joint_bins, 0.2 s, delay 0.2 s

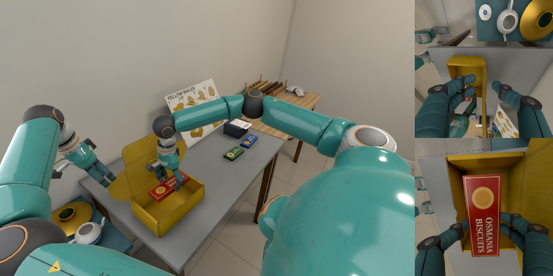R joints 107 34 -83 75 96 -83 64, 538 -14 128, 0 0 -100, 100 0 0, 49, tips 0 -33 145, 12 33 146, -12 33 146. L joints 102 52 -65 60 107 -89 -148, 622 164 236, 0 -34 -94, 100 0 0, 27, tips 0 23 145, 12 -22 147, -12 -22 146. Torso joints 446. Base. Camera 91 332 679, 53 -65 -54, -77 -64 2

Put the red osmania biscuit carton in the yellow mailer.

119 123 125 120 121 135 124 69 128 128 128 128 128 128 128 128 128 128 128 128 129 128 128 128 55 128 128 128 128 128 128 128 128 128 128 128 128 128
